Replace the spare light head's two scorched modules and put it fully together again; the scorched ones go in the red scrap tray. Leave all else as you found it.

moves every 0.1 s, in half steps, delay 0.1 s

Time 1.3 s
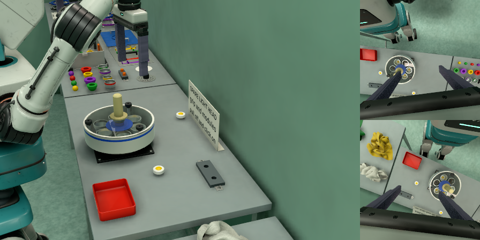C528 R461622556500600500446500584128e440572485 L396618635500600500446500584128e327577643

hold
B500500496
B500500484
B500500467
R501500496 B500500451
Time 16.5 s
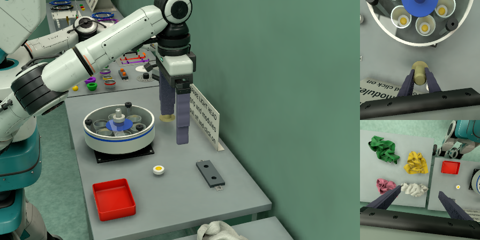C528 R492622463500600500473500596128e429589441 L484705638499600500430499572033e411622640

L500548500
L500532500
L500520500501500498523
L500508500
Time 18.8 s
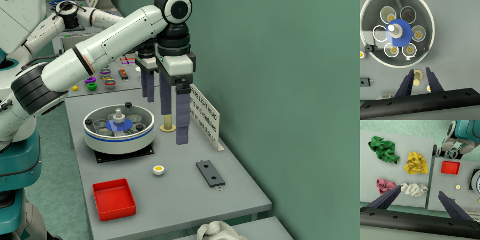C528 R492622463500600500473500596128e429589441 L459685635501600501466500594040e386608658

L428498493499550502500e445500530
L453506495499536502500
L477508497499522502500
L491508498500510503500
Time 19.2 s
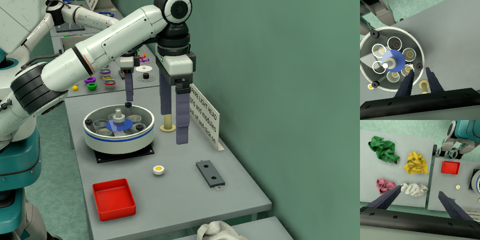C528 R492622463500600500473500596128e429588440 L446684634501600500497500600040e377608663

L496504499
hold
hold
hold
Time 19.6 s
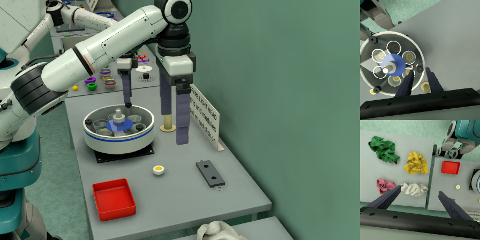C528 R492622463500600500473500596128e429589440 L445685634500600501500499600040e377609663

L500502500
hold
hold
hold
L500508500
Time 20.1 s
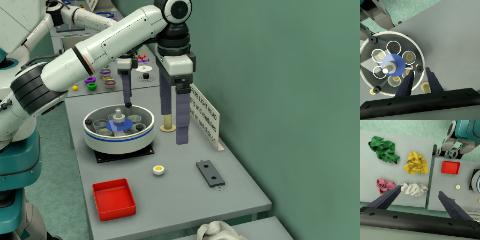C528 R492622463500600500473500596128e429588440 L445685634500600501500499600040e377609663

L499518502498502499500
L499528502
L500530500
L500524500
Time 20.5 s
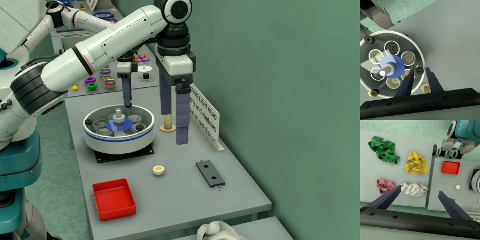C528 R492622463500600500473500596128e429589440 L445691634500600500501500600040e377611664

L500516500
L500508500
L500502500
hold
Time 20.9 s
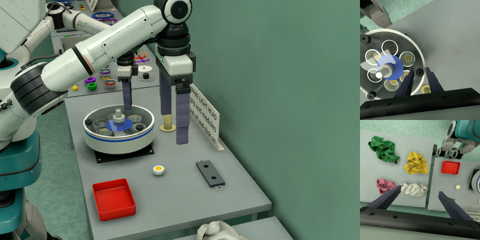C528 R492622463500600500473500596128e429589440 L445693634500600500501500600040e377612664

L500500500500500500477
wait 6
L500500500500500500490
hold
hold
L500500500500472500500
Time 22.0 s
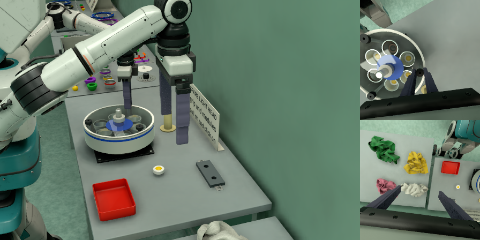C528 R492622463500600500473500596128e429589440 L445693634500600500501500600024e377612664

L500500500500442500500
L500500500500416500500
L500500500500400500500
L500500500500392500500
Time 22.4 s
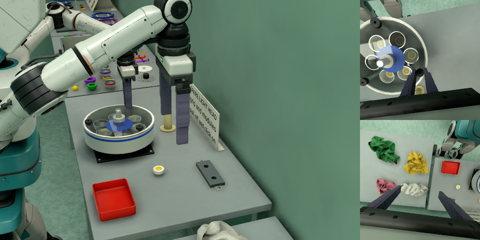C528 R492622463500600500473500596128e429588440 L445693634500600500454500589024e378611664

L500500500500392500500
L500500500500392500500
L500500500500392500500e500510503
L499500502500392500500
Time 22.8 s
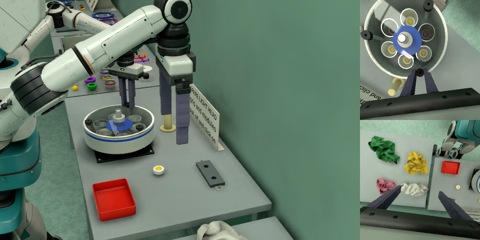C528 R492622463500600500473500596128e429589441 L445693634500600500403500526024e378611664

L499500502500390500500
L499500502500390500500e501488496
L499500502500392500500e498494499
L499500502500392500500
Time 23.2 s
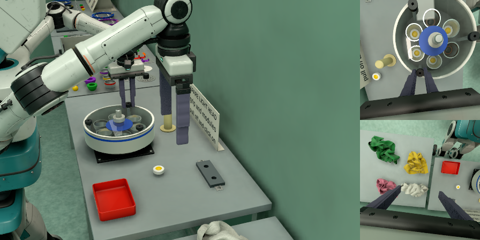C528 R492622463500600500473500596128e429589441 L445693634500600500416500446024e378611663

L499500502500390500500
L499500502500390500500
L499500502500392500500
L499500502500392500500e499510504
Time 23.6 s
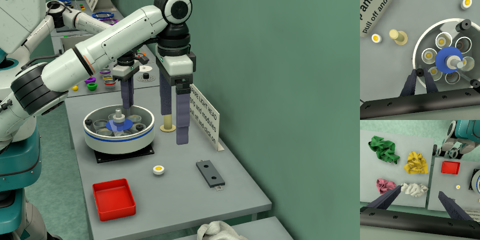C528 R492622463500600500473500596128e429589441 L445693634500600500483500402024e378610663

L499500502500390500500
L499500502500390500500
L499500502502392501500
L500500500502392501500e499504502
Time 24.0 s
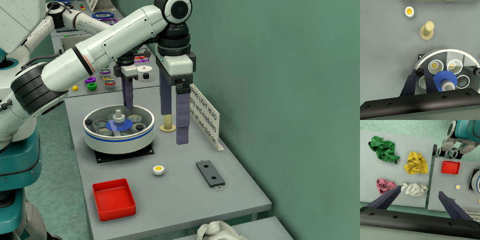C528 R492622463500600500473500596128e429589440 L445693634500600500561500421024e378611663

L500500500502392501500
L499500502502392501500
L500500500502390501500
L500500500502390501500
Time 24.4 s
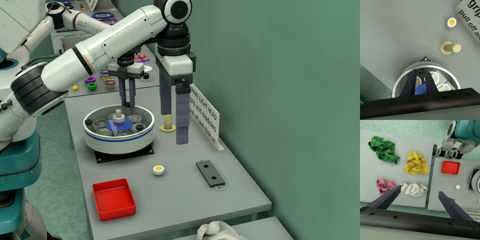C528 R492622463500600500473500596128e429589441 L445693634500600500600500491024e377611663

L500500500500394500500e502486494
L500500500500410500500
L500500500499436502510
L500500500499490502500
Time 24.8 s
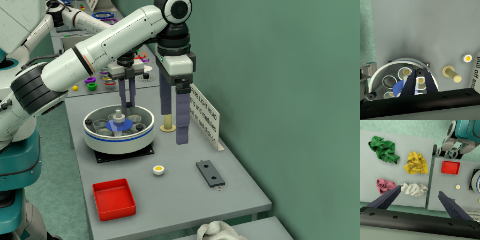C528 R492622463500600500473500596128e429589441 L445693634500600500580500559024e378609663

L500500500500542500500
L500500500500580500500
L500500500500600500500e502506501
L500500500500608500500
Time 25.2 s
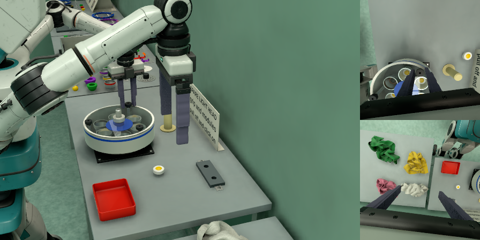C528 R492622463500600500473500596128e429589441 L445693634500600500597500526034e377610663

L500500500500610500500
L499502502500610500500
L500500500500608500500e500508503
L500500500500608500500
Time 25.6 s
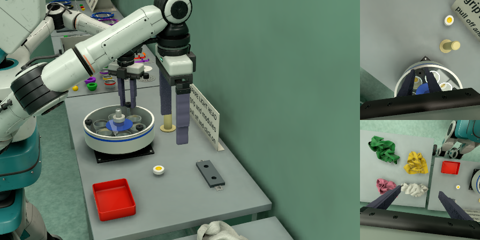C528 R492622463500600500473500596128e429589441 L445693634500600500584500446034e378613664

L500500500500610500500
L500500500500610500500e499504502
L500500500500608500500
L500500500500608500500
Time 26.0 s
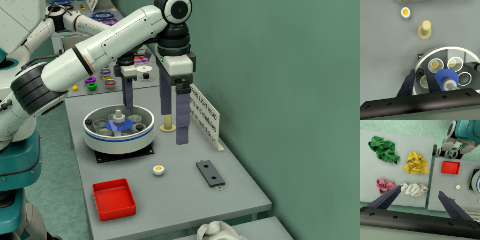C528 R492622463500600500473500596128e429589441 L445693634500600500517500401034e378614664

L500500500500610500500
L500500500500610500500e497506503
L500500500500610500500
L500500500500608500500
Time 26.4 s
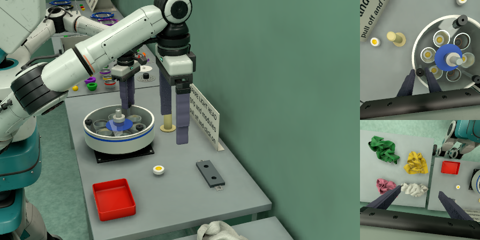C528 R492622463500600500473500596128e429589441 L445693634500600500438500421034e377617665

L500500500500608500500
L500500500500610500500e499504502
L500500500500610500500
L500500500499608502500
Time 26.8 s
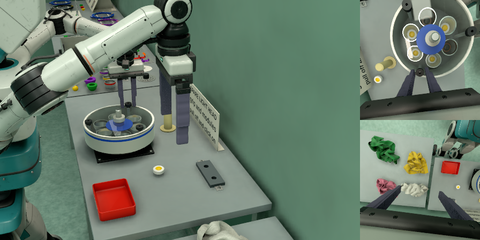C528 R492622463500600500473500596128e429589441 L445693634500600500400500493034e377618666

L500500500499608502500e503504500
L500500500500610500500
L500500500501610498500
L500500500500608500500
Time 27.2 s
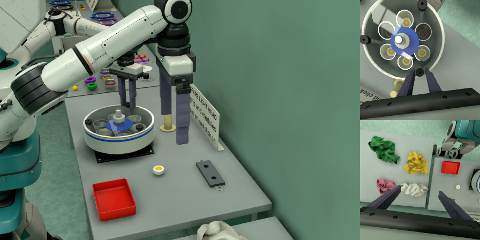C528 R492622463500600500473500596128e429589440 L445693634500600500428500569034e377620666

L500500500500606500483e504502498
L500500500500592500500
L500500500500570500500
L500500500500538500500
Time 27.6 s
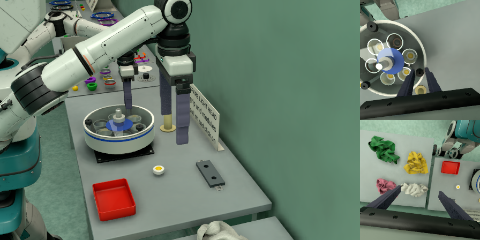C528 R492622463500600500473500596128e429589441 L445693634500600500493500600026e377621666

hold
hold
L500500500500500500500
L500500500500500500490
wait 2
L500500500500472500500
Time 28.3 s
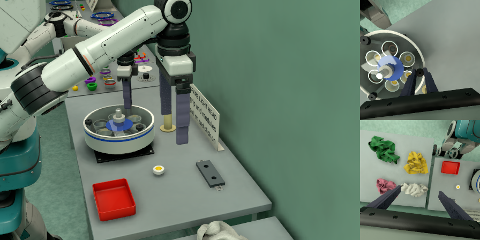C528 R492622463500600500473500596128e429589441 L445693634500600500503500600024e377621666

L500500500500442500500
L500500500500418500500e503490497
L502500501500400500500
L502500501500392500500
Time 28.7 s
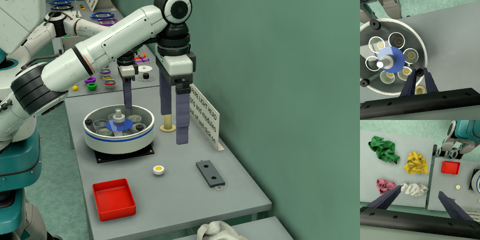C528 R492622463500600500473500596128e429589441 L445693634500600500456500590024e377620666

L502500501500392500500
L502500501500392500500e500488497
L500500503500392500500
L500500503500392500500
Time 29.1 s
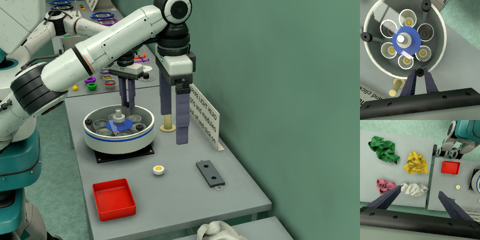C528 R492622463500600500473500596128e429589441 L445693634500600500404500529024e377618666

L499500502500390500500
R499500502 L499500502500390500500e498492499
L499500502500392500500
L499500502500392500500
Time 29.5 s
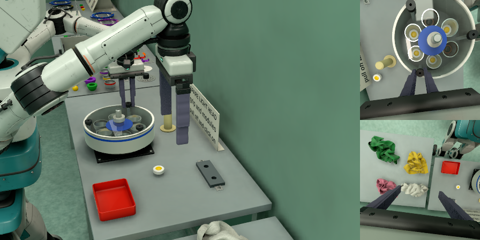C528 R492622463500600500473500596128e429589440 L445693634500600500414500449024e377617665

L499500502500390500500e500490497
L499500502500390500500
L499500502500392500500
L499500502500392500500e500490497
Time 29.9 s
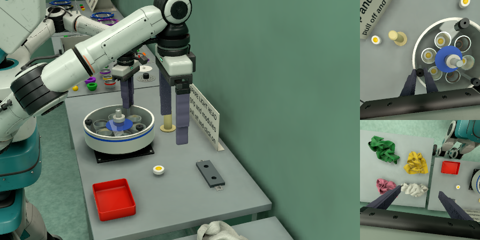C528 R492622463500600500473500596128e429589440 L445693634500600500480500402024e377615665

L499500502500392500500
L499500502500390500500
L499500502500390500500
L499500502500392500500e501486496
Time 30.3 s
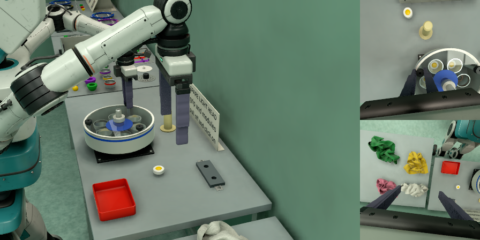C528 R492622463500600500473500596128e429589440 L445693634500600500559500419024e378614664

L498500499500392500500
L500500500500392500500
L500500500500392500500
L500500500500390500500e499486494
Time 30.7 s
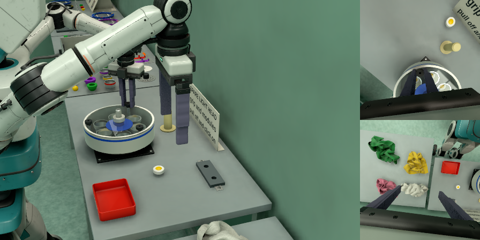C528 R492622463500600500473500596128e429589440 L445693634500600500599500488024e378611663

L500500500500394500500
L500500500500410500500
L500500500500436500510
L500500500500488500500
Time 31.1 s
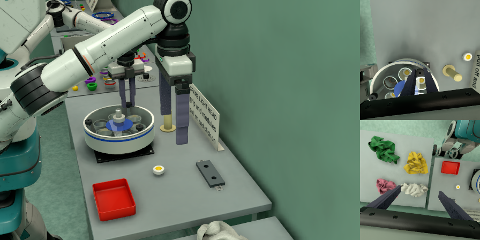C528 R492622463500600500473500596128e429589441 L445692634500600500582500557024e378609662

L500500500500542500500
L500500500500580500500e497504503
L500500500500600500500
L500500500500608500500
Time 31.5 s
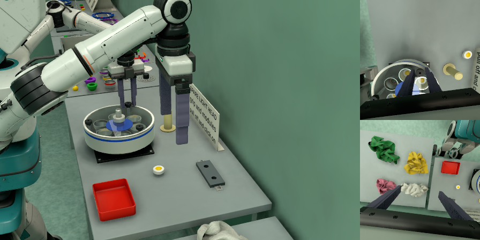C528 R492622463500600500473500596128e429589440 L445693634500600500597500523034e378610663

L500500500500610500500
L500500500500610500500e500508503
L500500500500610500500
L500500500500610500500
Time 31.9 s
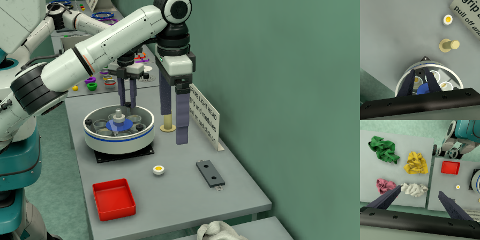C528 R492622463500600500473500596128e429589440 L445692634500600500583500443034e378613664

L500502500500608500500e500510503
L500500500500608500500
L500500500500610500500
L500500500500610500500e499504502
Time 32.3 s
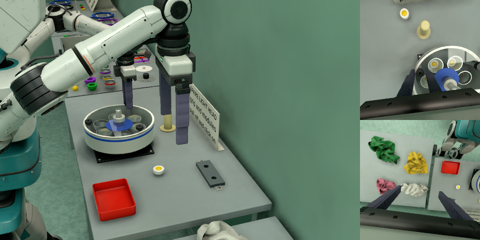C528 R492622463500600500473500596128e429589440 L445692634500600500514500401034e377615665

L500500500500608500500
L500500500500608500500
L500502500500610500500
L500500500499610502500e503504500
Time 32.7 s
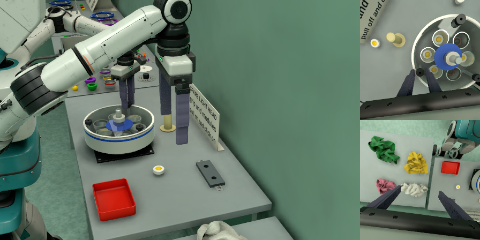C528 R492622463500600500473500596128e429589440 L445693634500600500436501423034e377617665

L500500500499608502500
L500500500500608500500
L500500500500610500500
L500500500500610500500e500500500
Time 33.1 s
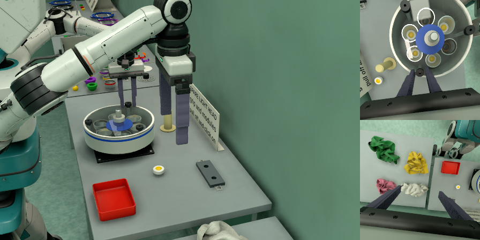C528 R492622463500600500473500596128e429589440 L445693634500600500400500496034e377619666

L500500500500608500500
L500498500500610500500
L499500502500610500500
L500500500500608500500
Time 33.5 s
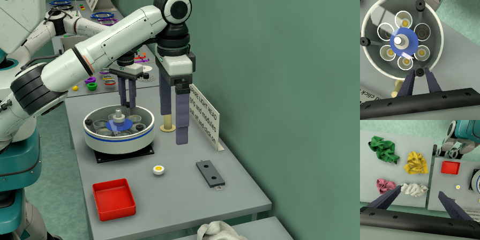C528 R492622463500600500473500596128e429589440 L445692634500600500430500571034e377620666

L501502498500606500483e503502500
L500500500500590500500
L500500500500570500500
L500500500500540500500
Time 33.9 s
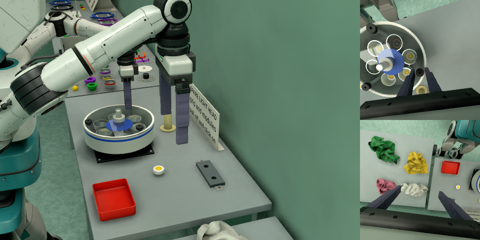C528 R492622463500600500473500596128e429589440 L445692634500600500495500600025e377621666

hold
hold
hold
L500500500500500500490
hold
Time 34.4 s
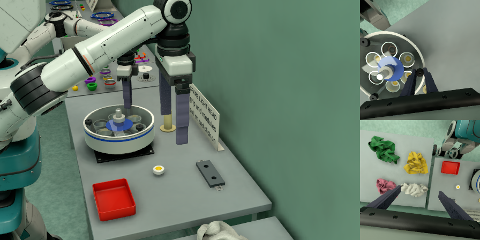C528 R492622463500600500473500596128e429589440 L445692634500600500507500600024e377621666

hold
L500500500500472500500
L500500500500440500500
L500500500500416500500e498492499
L500500500500400500500
